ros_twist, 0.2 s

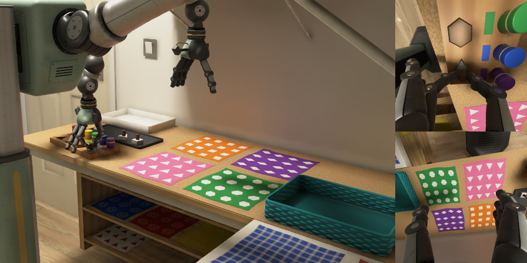R 380 -364 1111, 0 1 -100, 1 100 1, 126, tips 0 -75 145, 23 74 147, 0 74 147, -23 74 147. L 292 74 830, 1 -1 -100, 98 -20 1, 11, tips 0 17 144, 23 -86 142, 0 -11 146, -23 -81 144. Base. Camera -724 -1275 1373, 75 60 -28, 64 -77 3

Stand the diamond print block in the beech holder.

right_twist: {linear: {x: 0.000, y: 0.000, z: 0.000}, angular: {x: 0.00, y: 0.00, z: 0.00}}
right_gripper: {position: 0.126}
right_thumb: {thumb_x: 0.000, thumb_y: 0.000, thumb_z: 0.000}
right_index: {index_x: 0.000, index_y: 0.000, index_z: 0.000}
right_middle: {middle_x: 0.000, middle_y: 0.000, middle_z: 0.000}
right_ring: {ring_x: 0.000, ring_y: 0.000, ring_z: 0.000}
left_twist: {linear: {x: 0.000, y: 0.000, z: 0.000}, angular: {x: 0.00, y: 0.00, z: 0.00}}
left_gripper: {position: 0.000}
left_thumb: {thumb_x: 0.000, thumb_y: 0.032, thumb_z: 0.010}
left_index: {index_x: 0.000, index_y: 0.009, index_z: 0.010}
left_middle: {middle_x: 0.000, middle_y: -0.049, middle_z: 0.020}
left_ring: {ring_x: 0.000, ring_y: 0.000, ring_z: 0.000}
cmd_vel: {linear: {x: 0.000, y: 0.000}, angular: {z: 0.00}}
